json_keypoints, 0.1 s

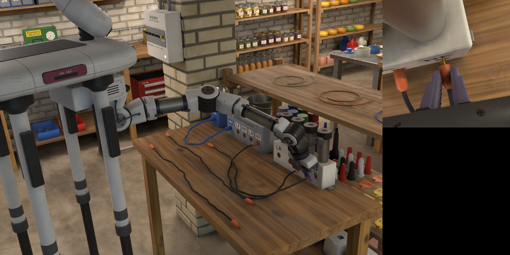R 750 -520 51, 40 -7 -91, -24 -97 -3, 15. Base. Camera -483 -1316 858, 59 71 -38, 75 -66 -6
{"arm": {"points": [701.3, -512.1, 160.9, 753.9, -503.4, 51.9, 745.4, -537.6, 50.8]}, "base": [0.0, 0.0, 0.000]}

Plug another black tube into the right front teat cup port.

{"arm": {"points": [703.2, -512.4, 161.2, 755.2, -511.8, 52.5, 750.2, -531.3, 51.9]}, "base": [0.2, -0.1, 0.000]}
